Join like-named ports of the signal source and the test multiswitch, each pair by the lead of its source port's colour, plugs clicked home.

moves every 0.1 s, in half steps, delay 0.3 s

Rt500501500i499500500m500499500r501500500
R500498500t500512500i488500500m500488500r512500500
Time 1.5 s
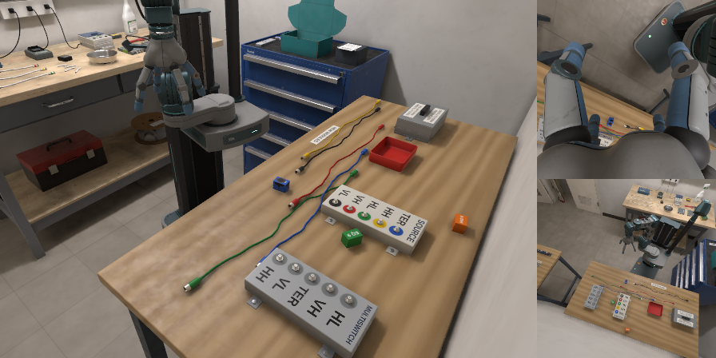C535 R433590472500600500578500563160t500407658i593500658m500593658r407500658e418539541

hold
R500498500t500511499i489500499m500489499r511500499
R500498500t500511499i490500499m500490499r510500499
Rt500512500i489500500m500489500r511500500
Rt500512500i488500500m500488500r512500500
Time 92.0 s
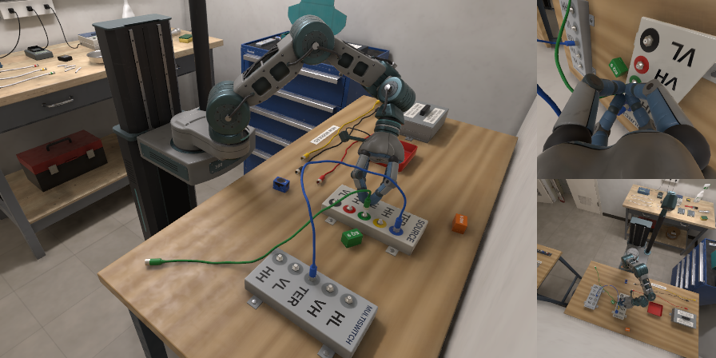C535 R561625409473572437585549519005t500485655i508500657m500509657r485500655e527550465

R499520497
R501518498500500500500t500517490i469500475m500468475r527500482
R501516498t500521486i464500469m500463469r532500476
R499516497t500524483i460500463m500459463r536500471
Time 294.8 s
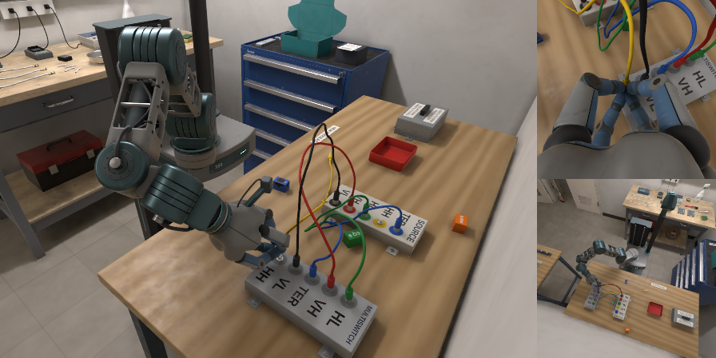C535 R504625368560575530485546413003t500484654i514500654m500506657r490500657e450541400

hold
hold
hold
hold
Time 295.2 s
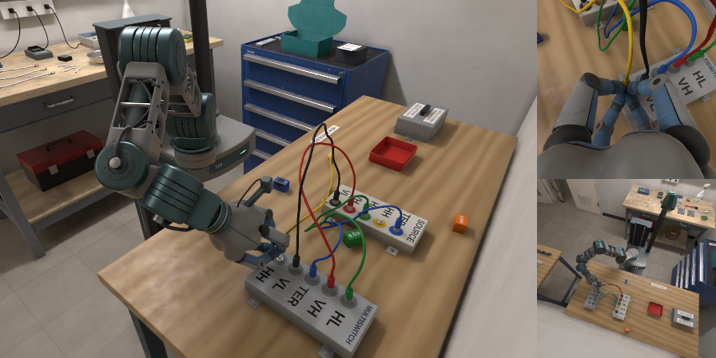C535 R504625368560575530485546413003t500484654i514500654m500506657r490500657e450541400

hold
hold
hold
hold
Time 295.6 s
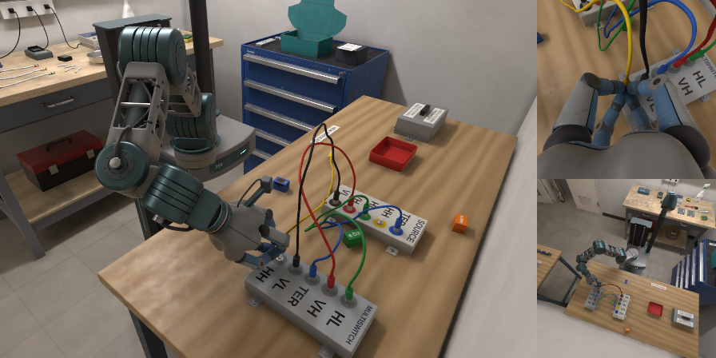C535 R504625368560575530485546413003t500484654i514500654m500506657r490500657e450541400

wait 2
R500502500499500497500
R502510501501496489500
R502518501501494482500
R503522499501492478500
R502520501500492479500
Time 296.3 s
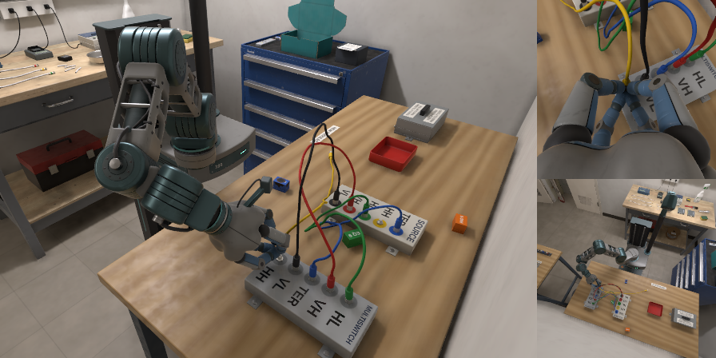C535 R504625368561573530488547413003t500484654i514500654m500506657r490500657e449543399

R503522502500496488500t500523486i465500472m500460463r542500463
R502522501t500526482i461500466m500456456r545500456
R504520500t500529479i457500460m500453450r548500450
R504518500502500501500t500530477i456500457m500452446r549500446
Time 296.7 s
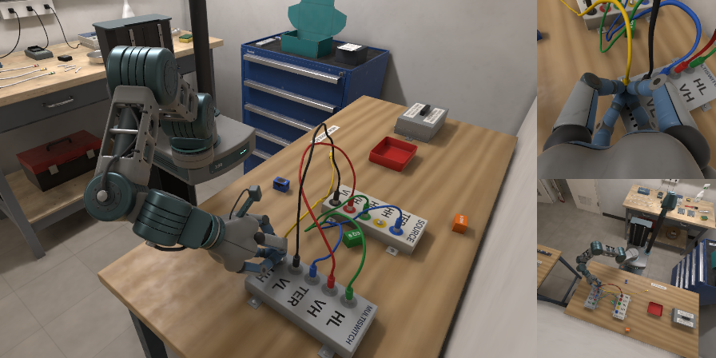C535 R504628368569564534498548412003t500484654i514500654m500506657r490500657e446549393

R504516500r549500447
R504518500m500453447
R506518501
R507520499
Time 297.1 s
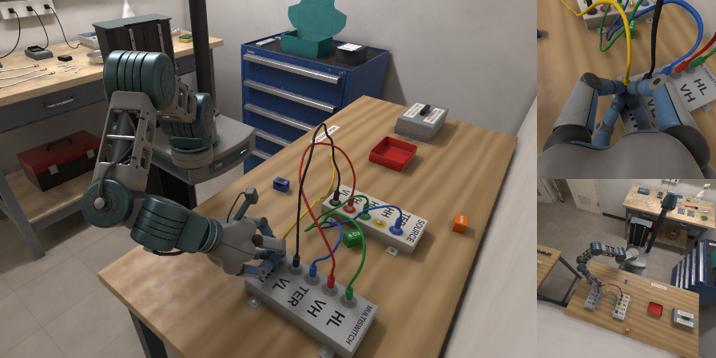C535 R504629368570563534499548412003t500484654i514500654m500505656r490500657e445550393

R507520499502500504500
hold
hold
hold
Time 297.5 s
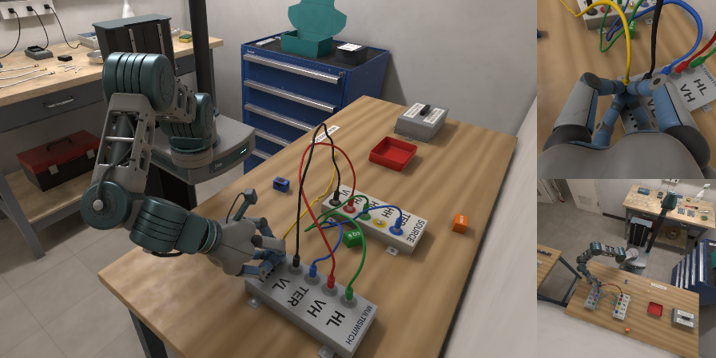C535 R504629368571562534500549413003t500484654i514500654m500505656r490500657e445551392

R508518502
hold
hold
R508518502500500504500
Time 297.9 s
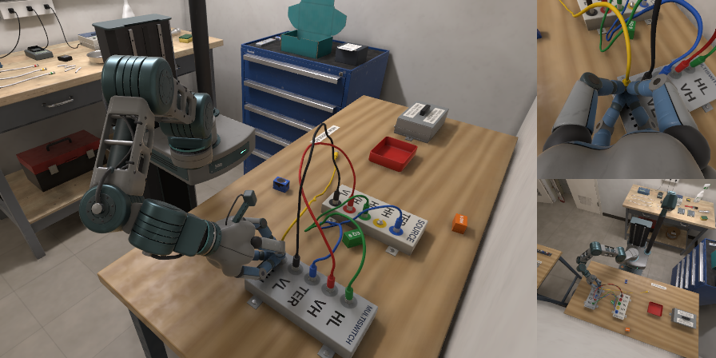C535 R504630368571562534500549413002t500484653i514500654m500505656r490500657e445551392

hold
hold
hold
hold
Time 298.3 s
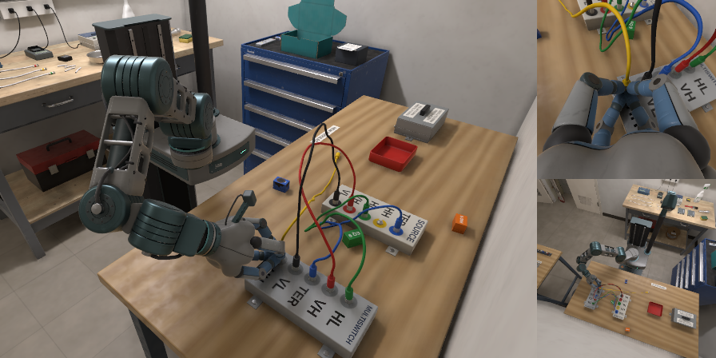C535 R504630368571561534500549413002t500484653i514500654m500505656r490500657e444551392

hold
hold
hold
hold
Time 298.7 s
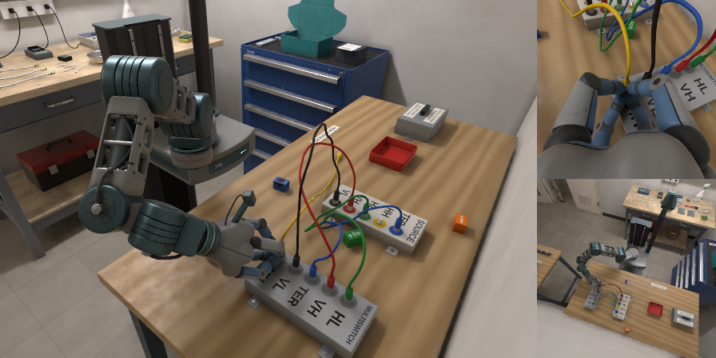C535 R504630368571561534500549413002t500484653i514500654m500505656r490500657e444551392

hold
hold
hold
hold
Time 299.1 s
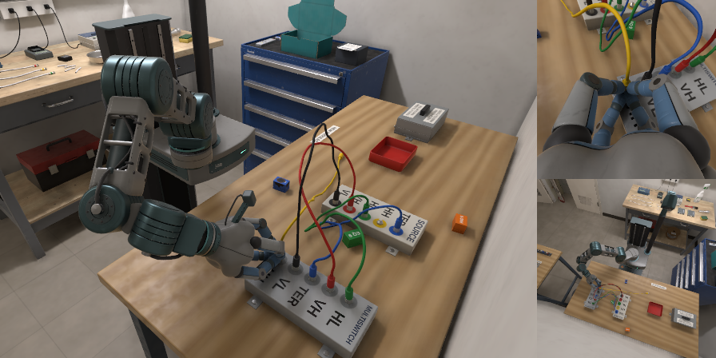C535 R504630368571561534500549413002t500484653i514500654m500505656r490500657e444551392

hold
hold
hold
hold
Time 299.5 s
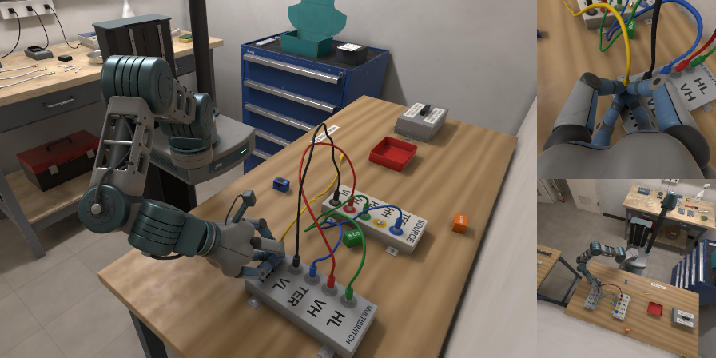C535 R504630368571561534500549413002t500484653i514500654m500505656r490500657e444551392

hold
hold
hold
hold
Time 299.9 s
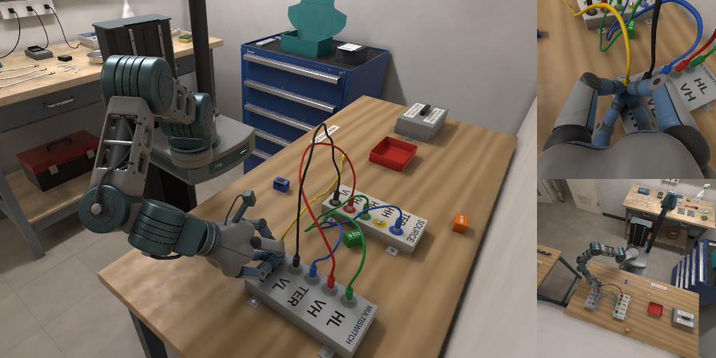C535 R504630368571561534500549413002t500484653i514500654m500505656r490500657e444551392

hold
hold
hold
hold
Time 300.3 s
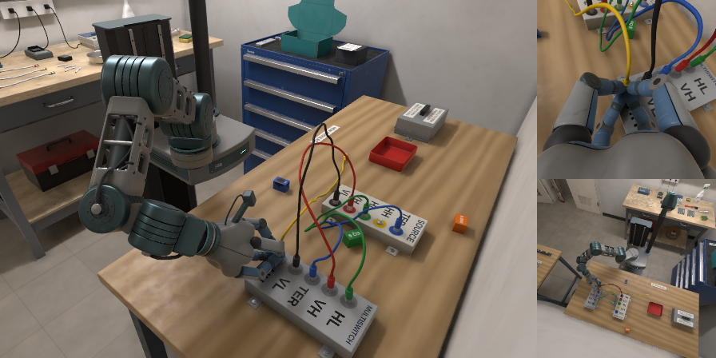C535 R504630368571561534500549413002t500484653i514500654m500505656r490500657e444551392

hold
hold
hold
hold
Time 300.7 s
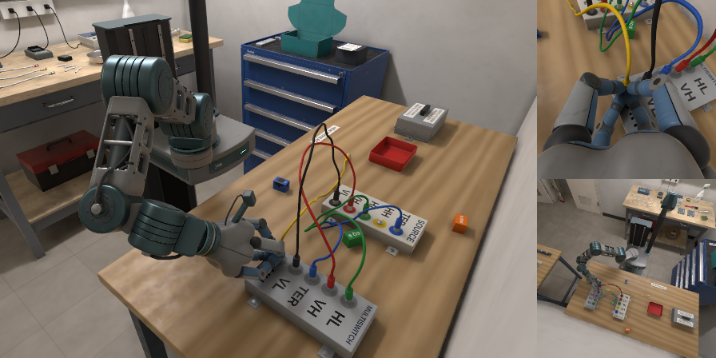C535 R504630368571561534500549413002t500484653i514500654m500505656r490500657e444551392

hold
hold
hold
hold
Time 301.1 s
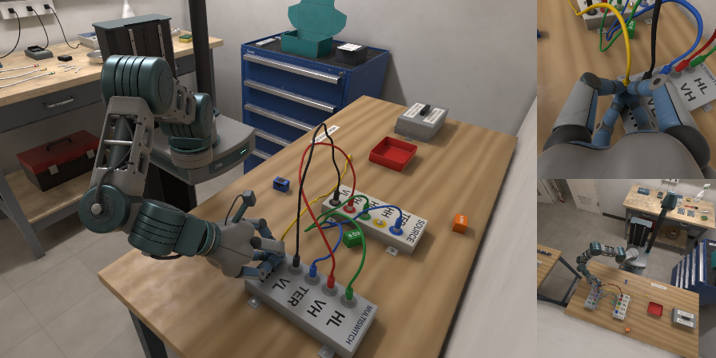C535 R504630368571561534500549413002t500484653i514500654m500505656r490500657e444551392

hold
hold
hold
hold
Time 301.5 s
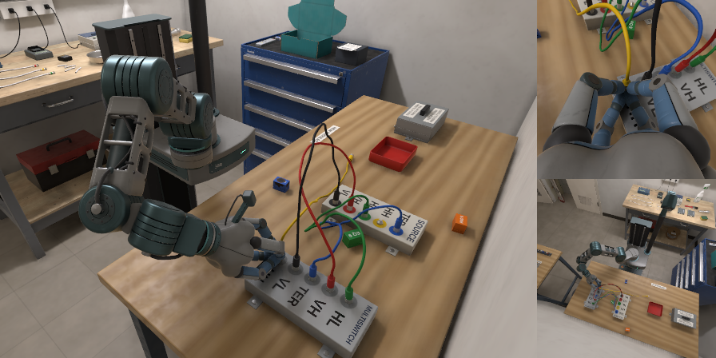C535 R504630368571561534500549413002t500484653i514500654m500505656r490500657e444551392

hold
hold
hold
hold
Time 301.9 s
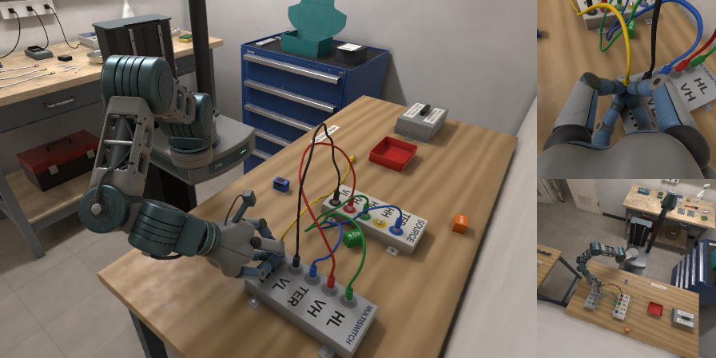C535 R504630368571561534500549413002t500484653i514500654m500505656r490500657e444551392

hold
hold
hold
hold
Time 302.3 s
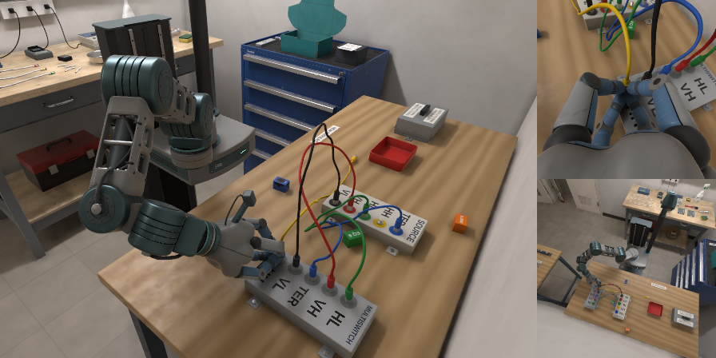C535 R504630368571561534500549413002t500484653i514500654m500505656r490500657e444551392

hold
hold
hold
hold
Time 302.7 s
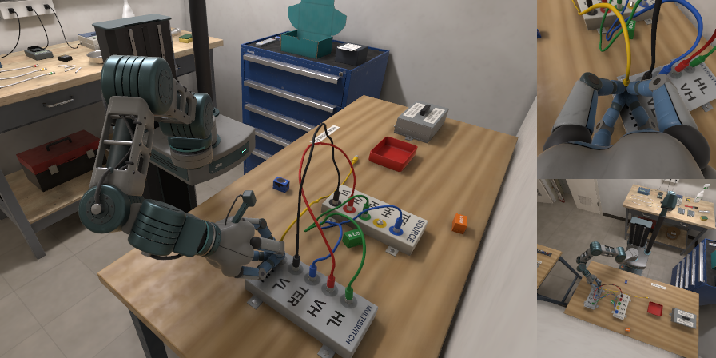C535 R504630368571561534500549413002t500484653i514500654m500505656r490500657e444551392

hold
hold
hold
hold
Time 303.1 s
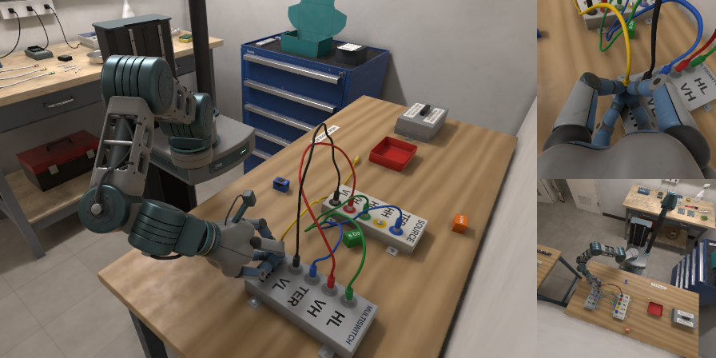C535 R504630368571561534500549413002t500484653i514500654m500505656r490500657e444551392

hold
hold
hold
hold
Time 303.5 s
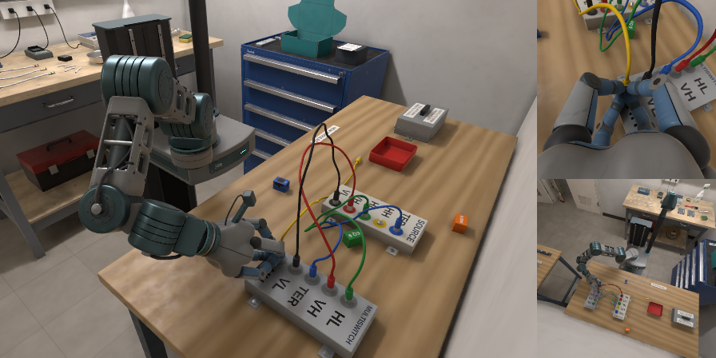C535 R504630368571561534500549413002t500484653i514500654m500505656r490500657e444551392

hold
hold
hold
hold
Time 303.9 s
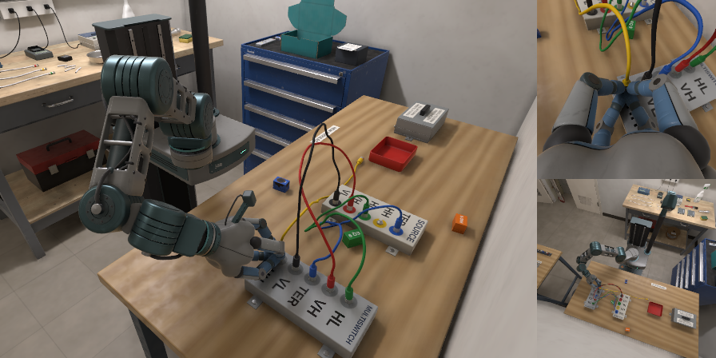C535 R504630368571561534500549413002t500484653i514500654m500505656r490500657e444551392

hold
hold
hold
hold
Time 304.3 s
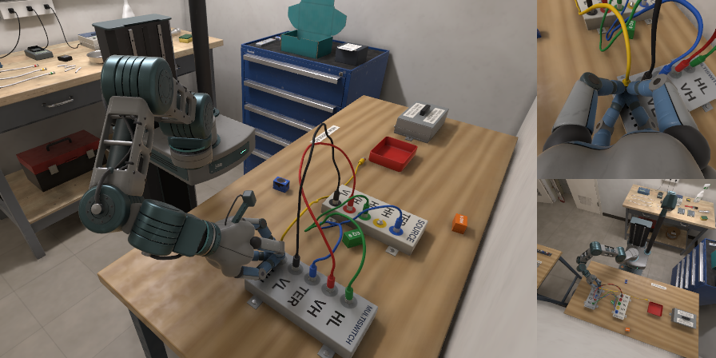C535 R504630368571561534500549413002t500484653i514500654m500505656r490500657e444551392

hold
hold
hold
hold
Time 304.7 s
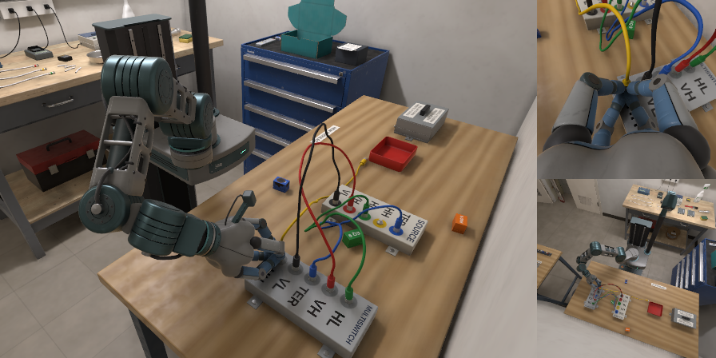C535 R504630368571561534500549413002t500484653i514500654m500505656r490500657e444551392

hold
hold
hold
hold
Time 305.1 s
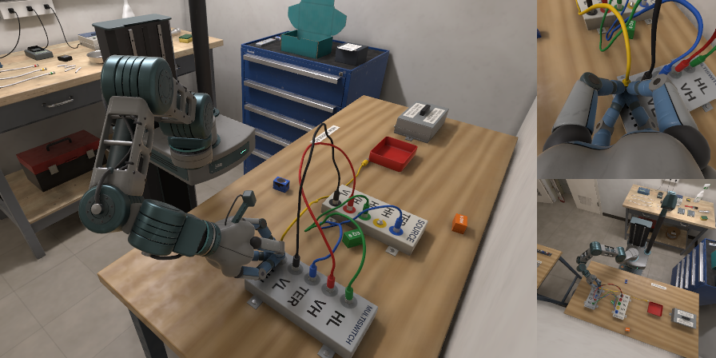C535 R504630368571561534500549413002t500484653i514500654m500505656r490500657e444551392

hold
hold
hold
hold
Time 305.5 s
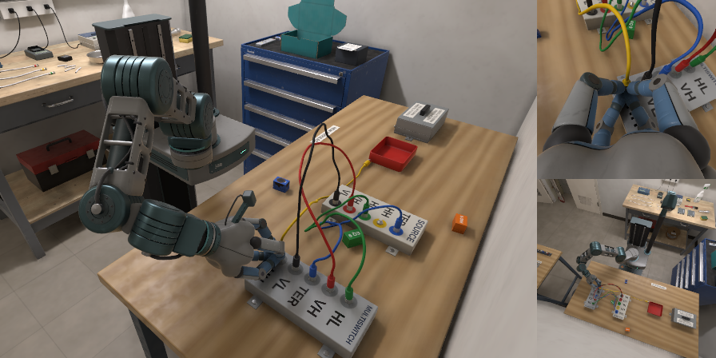C535 R504630368571561534500549413002t500484653i514500654m500504656r490500657e444551392

hold
hold
hold
hold
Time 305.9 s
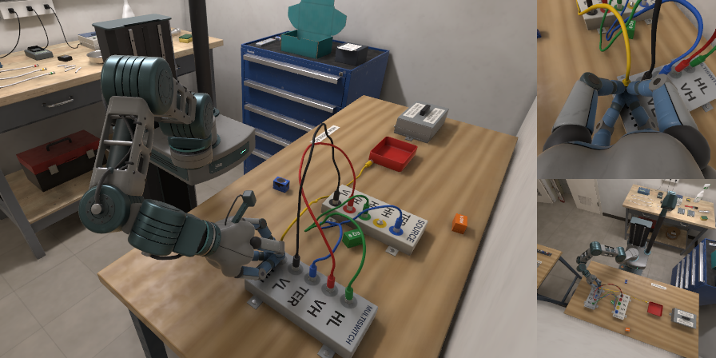C535 R504630368571561534500549413002t500484653i514500654m500504656r490500657e444551392

hold
hold
hold
hold
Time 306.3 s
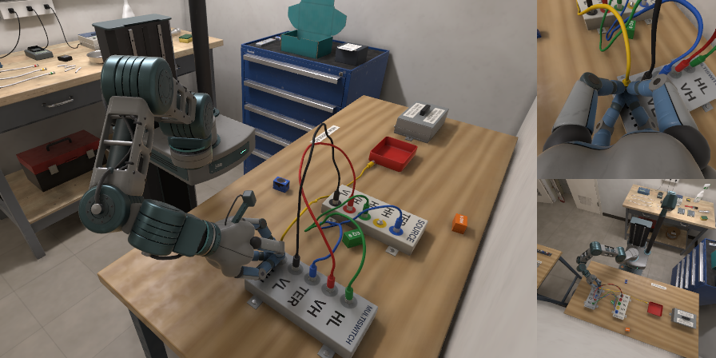C535 R504630368571561534500549413002t500484653i514500654m500504656r490500657e444551392

hold
hold
hold
hold
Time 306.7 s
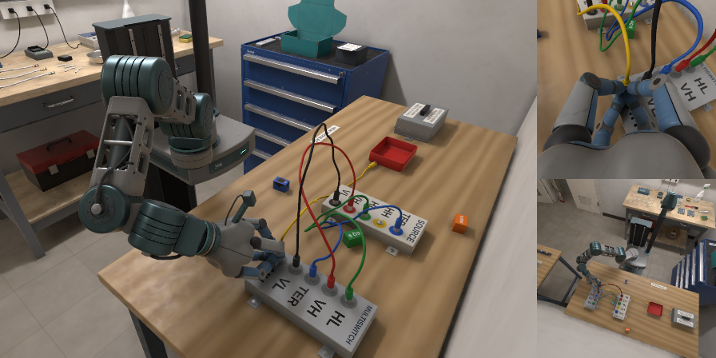C535 R504630368571561534500549413001t500484653i514500654m500504656r490500657e444551392

hold
hold
hold
hold
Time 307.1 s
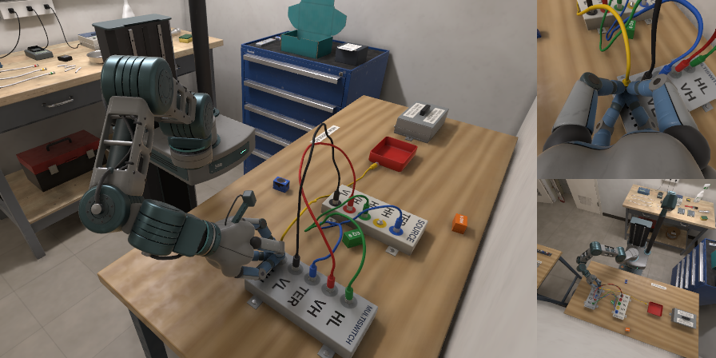C535 R504630368571561534500549413001t500484653i514500654m500504656r490500657e444551392

hold
hold
hold
hold
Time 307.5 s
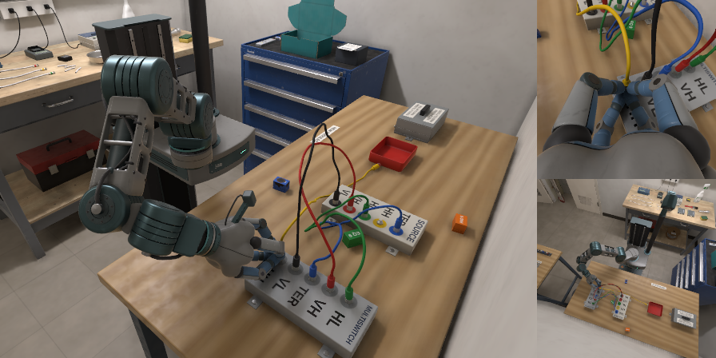C535 R504630368571561534500549413001t500484653i514500654m500504656r490500657e444551392

hold
hold
hold
hold
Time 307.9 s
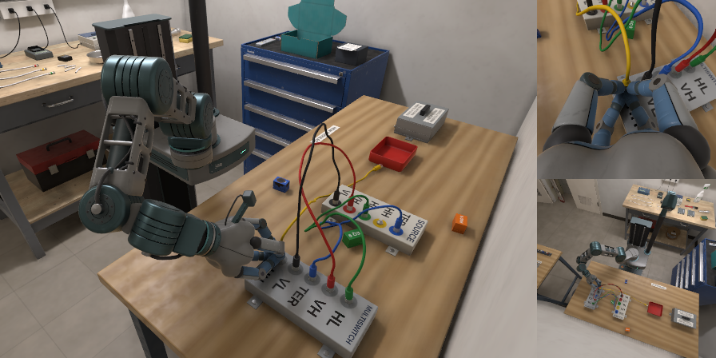C535 R504630368571561534500549413001t500484653i514500654m500504656r490500657e444551392

hold
hold
hold
R510516503t500530478m500456451r550500446
